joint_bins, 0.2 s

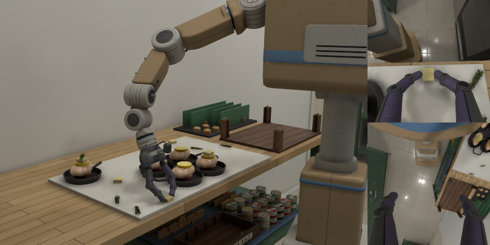R joints 158 -16 -116 79 -47 72 108, 282 29 536, 0 0 -100, 0 100 0, 126, tips 0 -74 146, 0 74 147. L joints -51 59 -86 61 38 26 70, -297 436 31, -12 -44 -89, -97 25 0, 24, tips 0 19 147, 0 -21 147. Torso joints 704. Base. Camera -1359 -126 544, 88 42 -24, 43 -90 0

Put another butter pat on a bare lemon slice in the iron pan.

128 128 128 128 128 128 128 255 128 128 128 128 128 128 128 128 128 128 128 128 128 18 128 128 127 128 130 127 128 128 128 128
